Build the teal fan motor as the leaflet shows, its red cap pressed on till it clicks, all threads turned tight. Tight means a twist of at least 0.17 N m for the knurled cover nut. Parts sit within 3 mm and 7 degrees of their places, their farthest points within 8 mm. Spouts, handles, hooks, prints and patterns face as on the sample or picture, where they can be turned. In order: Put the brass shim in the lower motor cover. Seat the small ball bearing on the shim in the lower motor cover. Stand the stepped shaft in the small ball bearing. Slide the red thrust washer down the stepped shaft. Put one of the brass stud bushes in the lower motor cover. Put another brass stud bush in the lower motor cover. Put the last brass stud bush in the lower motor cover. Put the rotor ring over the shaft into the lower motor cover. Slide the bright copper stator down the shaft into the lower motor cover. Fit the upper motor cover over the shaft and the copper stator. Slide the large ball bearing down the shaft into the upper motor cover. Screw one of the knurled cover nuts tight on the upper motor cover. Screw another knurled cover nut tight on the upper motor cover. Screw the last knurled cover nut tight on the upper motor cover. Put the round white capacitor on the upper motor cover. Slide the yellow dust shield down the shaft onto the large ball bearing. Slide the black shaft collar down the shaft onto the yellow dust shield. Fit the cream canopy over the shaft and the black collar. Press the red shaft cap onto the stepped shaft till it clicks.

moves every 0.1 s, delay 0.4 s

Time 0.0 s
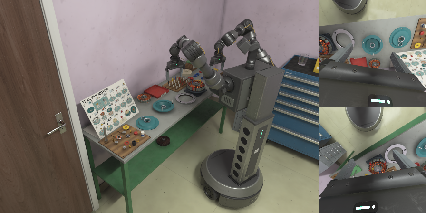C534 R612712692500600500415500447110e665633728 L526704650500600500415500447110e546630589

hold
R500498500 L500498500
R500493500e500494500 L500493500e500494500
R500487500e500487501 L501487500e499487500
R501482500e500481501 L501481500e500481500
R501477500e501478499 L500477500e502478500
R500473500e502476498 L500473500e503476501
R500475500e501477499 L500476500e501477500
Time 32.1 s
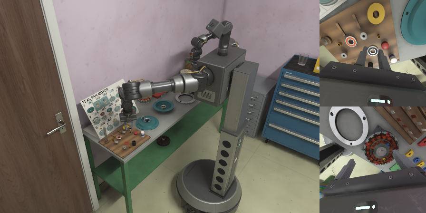C534 R576740733500600500481500598110e627646755 L448765583499600500596500527031e461663535

L530502544e498503546
L530502544e501503547
L531502544
L530502544
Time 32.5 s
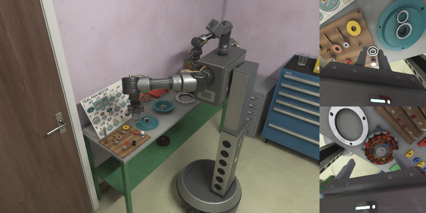C534 R576740734500600500481500598110e627646755 L459763600500600500596500527031e459663547

L530502543
L530502544
L531502544501500500500
L530501544
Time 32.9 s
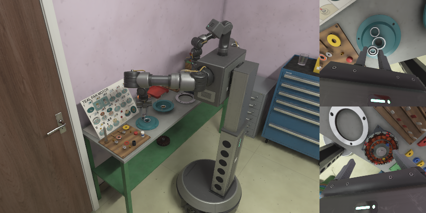C534 R576740734500600500481500598110e627645755 L472764619500600500596500527031e459665568

L530502544e521503548
L531502544
L531501544
L529502542
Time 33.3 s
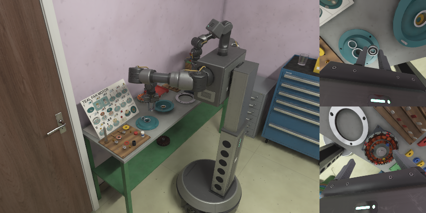C534 R576740734500600500481500598110e627645755 L486765640500600500596500527031e466669593

L525507537
L521512530
L512514518
L505514507
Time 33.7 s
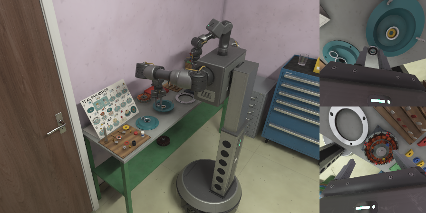C534 R576740734500600500481500598110e627645755 L498766657500600500596500527031e474670608

L501510501
hold
hold
hold
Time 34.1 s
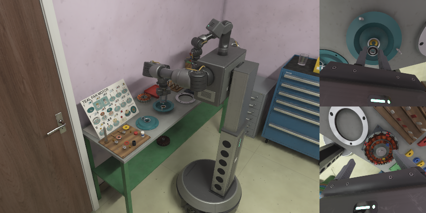C534 R576740734500600500481500598110e627645755 L506770670500600500596500527031e484674620

L500504500
L499508500
L500512500
L500513500
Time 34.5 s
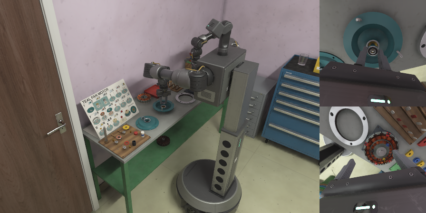C534 R576740734500600500481500598110e627645755 L507773670500600500596500527031e485676621

L500511500
L500509500
L500506499
hold
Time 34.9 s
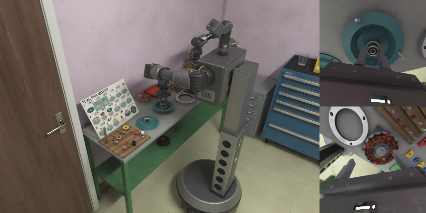C534 R576740734500600500481500598110e627645755 L507776670500600500596500527031e485678621

hold
L500500499500500500511
L500499500
hold
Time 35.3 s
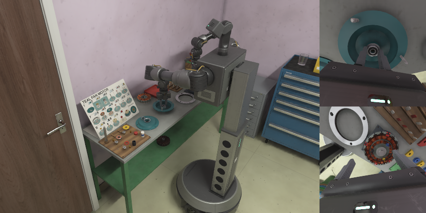C534 R576740734500600500481500598110e627645755 L507780670500600500596500527031e486681621

hold
L500496499
L500493499499500500460
L500494500499500500460
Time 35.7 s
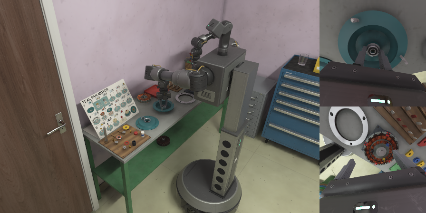C534 R576740734500600500481500598110e627645755 L507780671500600500596500527042e486681621

L500498500500500500460
hold
L500500499500500500473
hold
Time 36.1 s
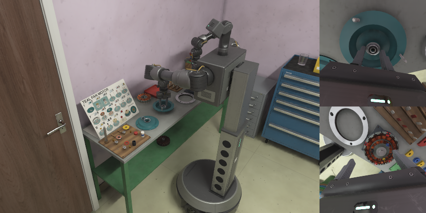C534 R576740734500600500481500598110e627645755 L507778670500600500596500527042e486679621

L500500500
L500503500
L500507500
L500510500
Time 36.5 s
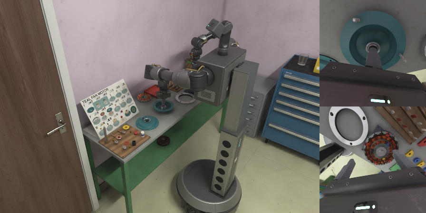C534 R576740734500600500481500598110e627645755 L507778670500600500596500527000e486679621

L500512500
L500515500
L500515500
L500512500
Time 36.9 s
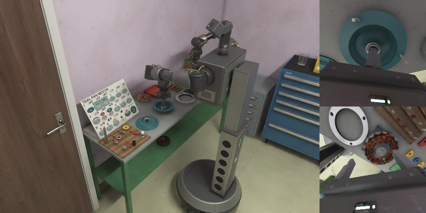C534 R576740734500600500481500598110e627645755 L507779670500600500596500527000e486680622

hold
hold
hold
L500503500
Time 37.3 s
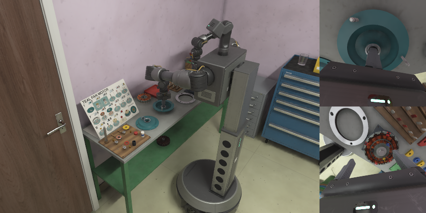C534 R576740733500600500481500598110e627645755 L507781670500600500596500527000e487681622

L500493500
L499476499
L496460496
L489455487
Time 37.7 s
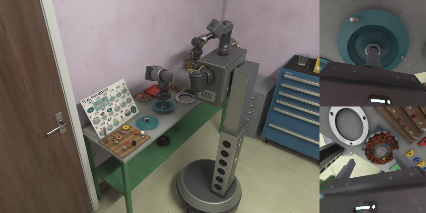C534 R576740733500600500481500598110e627645755 L507781670500600500596500527000e487682622

L481458479500500500533e477467477
L472470471e474473469
L467483465
L464490462
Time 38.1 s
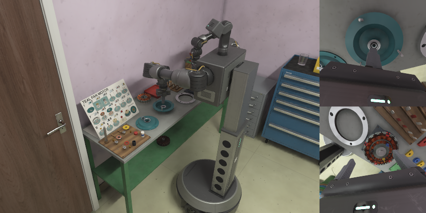C534 R576740734500600500481500598110e627645755 L506769669500600500596500527000e484675620

L464493461
L464495461
L465495461
L464495461
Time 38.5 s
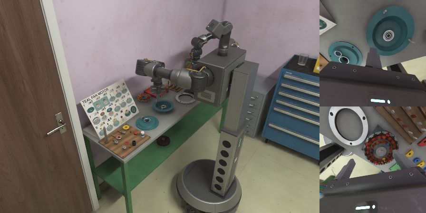C534 R576740734500600500481500598110e627646755 L493758656500600500596500527000e473664607

L464495461
L464495461e490490458
L464495461
L464495462
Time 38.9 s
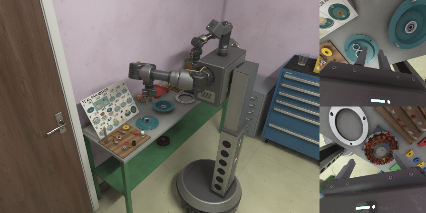C534 R576740734500600500481500598110e627646755 L476755637500600500596500527033e463661584

L465495462
L464494462
L464495461
L464495460
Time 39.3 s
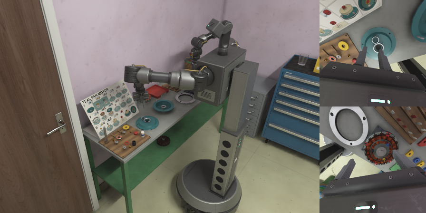C534 R576740734500600500481500598110e627645755 L462753622500600500596500527033e460658570

L464495461
L464495461
L464495461
L464494461e503495484
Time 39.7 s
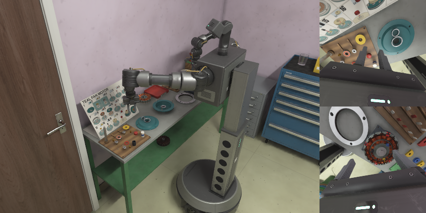C534 R576740734500600500481500598110e627645755 L447751606500600500596500527033e459656554

L464494462e503494487
L464495462500500500500
L464495461
L466495464
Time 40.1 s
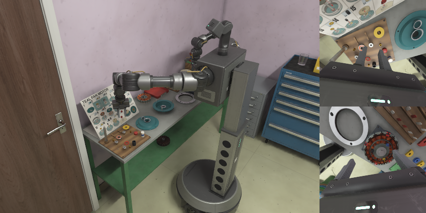C534 R576740734500600500481500598110e627645755 L432749589500600500596500527033e460655542

L469495467
L477497476
L486498485
L494499493
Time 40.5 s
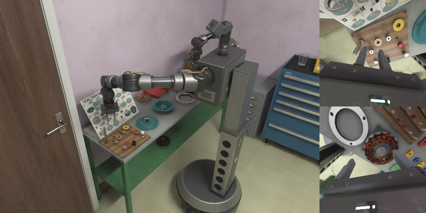C534 R576740734500600500481500598110e627646755 L414746570500600501596499527033e461654537

hold
L500500500
hold
L500501500
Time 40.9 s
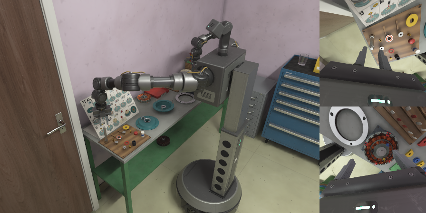C534 R576740734500600500481500598110e627646755 L408745563500600500596500527033e461655539

L500508500
L500516500
L500527499
L500535499
L500540500
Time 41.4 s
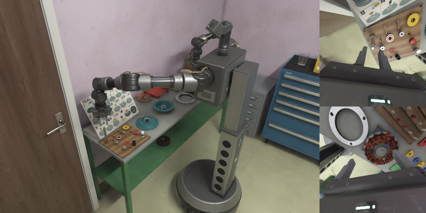C534 R576740734500600500481500598110e627646755 L407746563500600500596500527033e461655539

L500539501
L500530500
L501520500
L500509500
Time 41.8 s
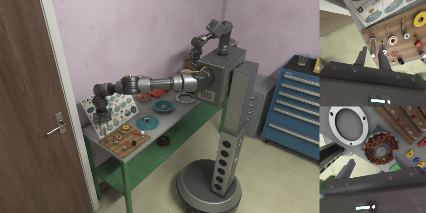C534 R576740734500600500481500598110e627646755 L407758562500600500596500527033e460662541

L500502500
L500500500
L500500499500500500476
hold
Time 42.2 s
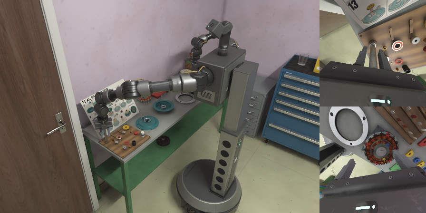C534 R576740734500600500481500598110e627646755 L407770563500600500596500527033e460671545

hold
hold
hold
hold
hold
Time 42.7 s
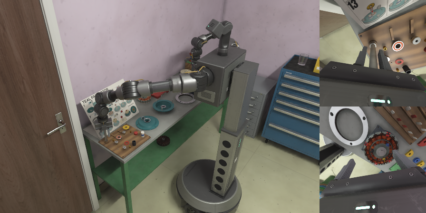C534 R576740734500600500481500598110e627646755 L407770562500600500596500527033e460671545

hold
L500492500
L501483501
L503470503
L508462507
L517467518
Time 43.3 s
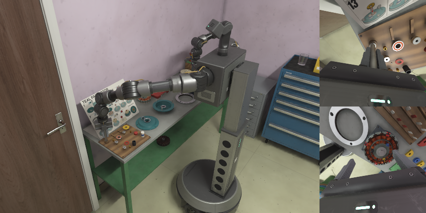C534 R576740734500600500481500598110e627646755 L407770562500600500596500527016e460670544

L526478528
L532490534
L535498538
L536502540
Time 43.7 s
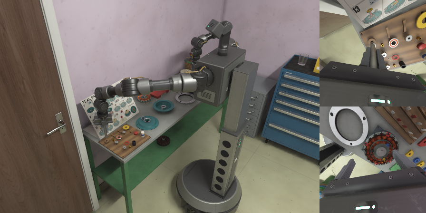C534 R576740734500600500481500598110e627646755 L409759564500600500596500527016e460663541

L537502539
L537501539
L537500540
L537501540
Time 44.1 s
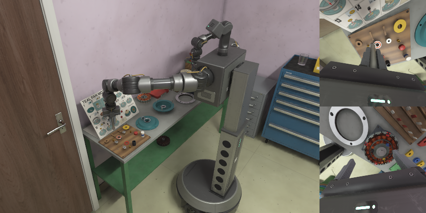C534 R576740734500600500481500598110e627646755 L421754578500600500596500527016e461659538

L536501539500500500500
L537501539
L537501539
L537501539
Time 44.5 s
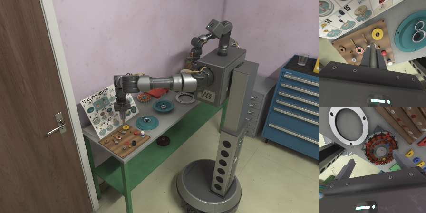C534 R576740734500600500481500598110e627646755 L437755595500600500596500527016e460660545

L536500539
L536501539
L537501539e506501542
L537501539
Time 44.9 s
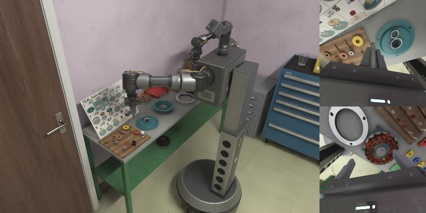C534 R576740734500600500481500598110e627646755 L455756614500600500596500527016e459662561

L537500540e511496546
L537501539e514493547
L536500539
L536501539
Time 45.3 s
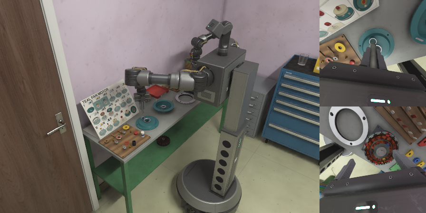C534 R576740734500600500481500598110e627646755 L468756629500600500596500527016e460663574

L536501538
L537501539
L536501538e527498543
L531505533e527495538
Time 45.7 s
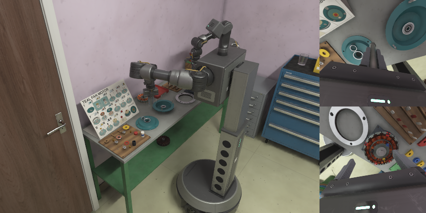C534 R576740734500600500481500598110e627645755 L484757646500600500596500527016e466662594

L524510526e523502529
L514514515e514510517
L506514506e507511508
L501509501e502507501
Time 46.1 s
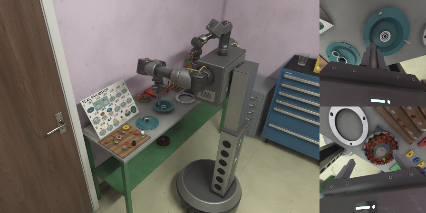C534 R576740734500600500481500598110e627645755 L499758663500600500596500527016e477664613

Le500503499
hold
hold
L501505499
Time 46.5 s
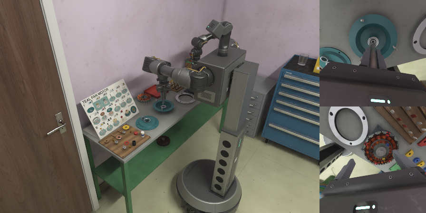C534 R576740734500600500481500598110e627646755 L506763671500600500596500527016e484666621

L501510499
L500514499
L500515500
L500514500
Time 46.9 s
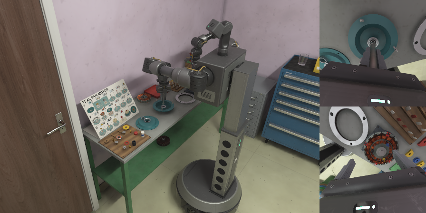C534 R576740734500600500481500598110e627646755 L507764671500600500596500527016e484667621

L500512499
L500511499
hold
hold
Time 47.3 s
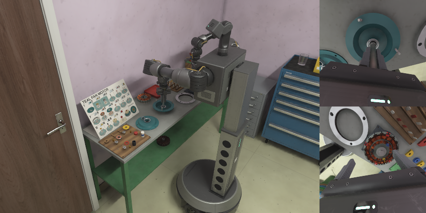C534 R576740734500600500481500598110e627645755 L507770670500600500596500527016e485672622

L500507500500500500518
L500505500
L500503500
L499499500
hold
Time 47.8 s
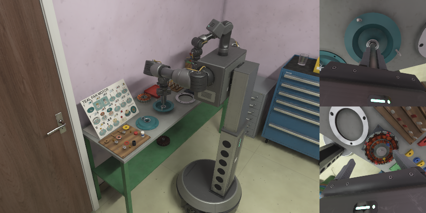C534 R576740733500600500481500598110e627646755 L507771670500600500596500527016e485672622

hold
hold
L500492499
L500483500
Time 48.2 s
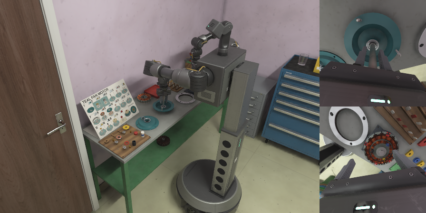C534 R576740734500600500481500598110e627646755 L507771670500600500596500527034e485672622

L500470500
L500459499
L498452496e494463493
L496452491e494456490
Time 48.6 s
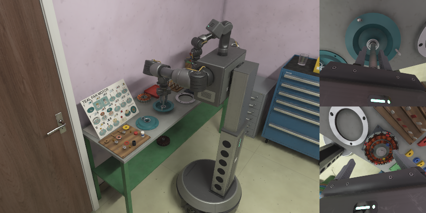C534 R576740734500600500481500598110e627646755 L507769670500600500596500527034e485671622

L489462481499504499500e490457482
L483475470499509499511e483472473
L478492461500512500500e477488465
L474504457500512500500e475496461
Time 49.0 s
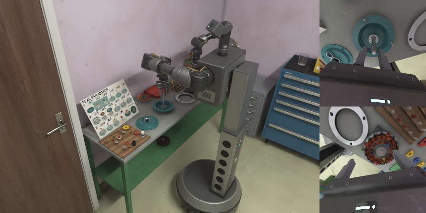C534 R576740734500600500481500598110e627646755 L506751669499600501596500527034e482660620

L473511454499512499500
L474512455500512500500
L475513455500512500500
L475512456500512500500
